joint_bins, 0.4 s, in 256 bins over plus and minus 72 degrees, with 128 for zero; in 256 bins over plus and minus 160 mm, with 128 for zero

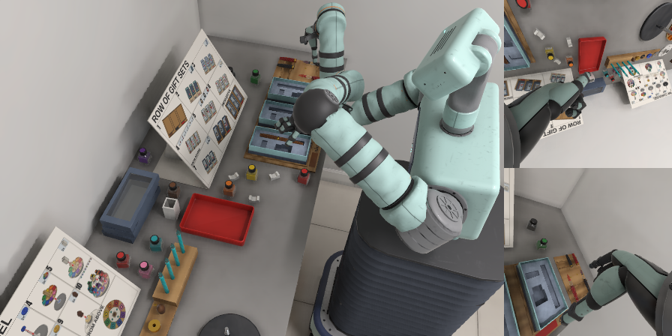R joints 54 0 35 124 23 -164 74, 442 -403 226, 0 0 -100, 50 -86 0, 60, tips 13 -10 103, 13 88 104, 5 37 62. L joints 128 14 -98 103 142 -157 47, 438 14 317, 65 71 27, -36 -1 93, 0, tips 54 -80 66, 19 -41 58, 4 -41 60. Torso joints 238. Base. Camera 254 764 1142, 19 -58 -79, -95 -31 0

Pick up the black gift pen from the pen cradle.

128 127 128 129 128 127 128 190 128 128 128 128 128 128 128 128 128 128 129 128 129 128 128 129 0 128 128 128 128 128 128 128 128 128 128 141 98 133
